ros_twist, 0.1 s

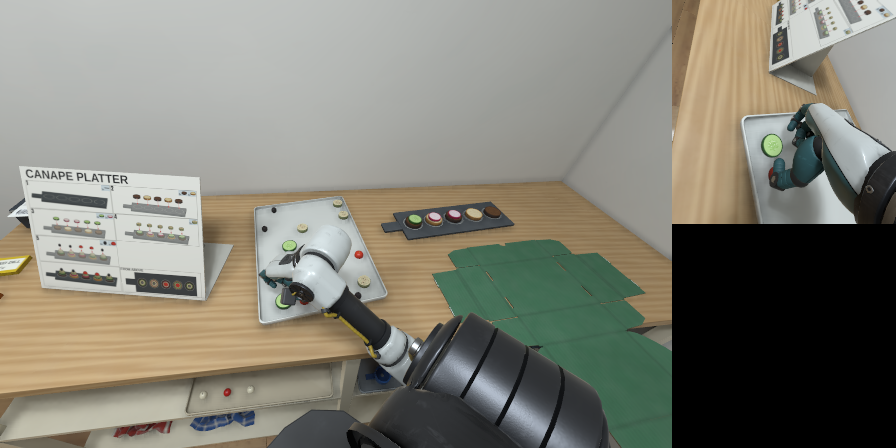R 389 -248 44, 0 0 -100, 96 29 0, 31, tips 16 15 107, 16 79 108, 6 44 74, -10 41 66, -22 39 60. Base. Head -46 40. Camera 69 -65 586, 50 -55 -67, -72 -69 3

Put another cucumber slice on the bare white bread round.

twist: {linear: {x: -0.003, y: 0.005, z: -0.003}, angular: {x: 0.00, y: 0.00, z: 0.00}}
gripper: {position: 0.031}
thumb: {thumb_x: 0.000, thumb_y: 0.000, thumb_z: 0.000}
index: {index_x: 0.000, index_y: 0.000, index_z: 0.000}
middle: {middle_x: 0.000, middle_y: 0.000, middle_z: 0.000}
ring: {ring_x: 0.000, ring_y: 0.000, ring_z: 0.000}
little: {little_x: 0.000, little_y: 0.000, little_z: 0.000}
cmd_vel: {linear: {x: 0.000, y: 0.000}, angular: {z: 0.00}}
head: {pan: 0.00, tilt: 0.00}
